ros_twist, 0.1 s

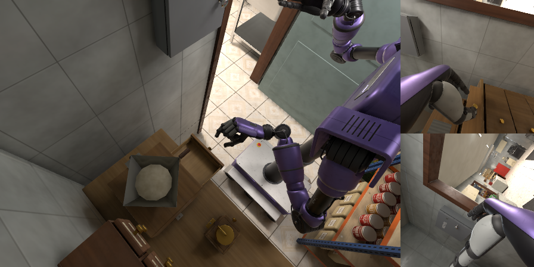R 559 -30 1617, -2 99 16, 100 1 5, 168, tips 26 -19 216, 37 182 218, 7 183 219, -22 184 213, -49 181 180. L 450 428 1003, 23 72 -66, -89 -13 -45, 31, tips 26 -42 217, 27 -123 219, 11 -76 128, -18 -70 113, -37 -67 101. Camera 275 942 2174, 23 -34 -91, -69 -72 9

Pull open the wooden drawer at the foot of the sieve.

right_twist: {linear: {x: -0.001, y: 0.000, z: 0.000}, angular: {x: 0.00, y: 0.00, z: 0.00}}
right_gripper: {position: 0.168}
right_thumb: {thumb_x: 0.000, thumb_y: 0.000, thumb_z: 0.000}
right_index: {index_x: 0.000, index_y: 0.000, index_z: 0.000}
right_middle: {middle_x: 0.000, middle_y: 0.000, middle_z: 0.000}
right_ring: {ring_x: 0.000, ring_y: 0.000, ring_z: 0.000}
right_little: {little_x: 0.000, little_y: 0.000, little_z: 0.000}
left_twist: {linear: {x: -0.015, y: -0.082, z: 0.047}, angular: {x: 0.00, y: 0.00, z: 0.00}}
left_gripper: {position: 0.031}
left_thumb: {thumb_x: 0.000, thumb_y: 0.000, thumb_z: 0.000}
left_index: {index_x: 0.000, index_y: 0.000, index_z: 0.000}
left_middle: {middle_x: 0.000, middle_y: 0.000, middle_z: 0.000}
left_ring: {ring_x: 0.000, ring_y: 0.000, ring_z: 0.000}
left_little: {little_x: -0.003, little_y: -0.007, little_z: 0.012}
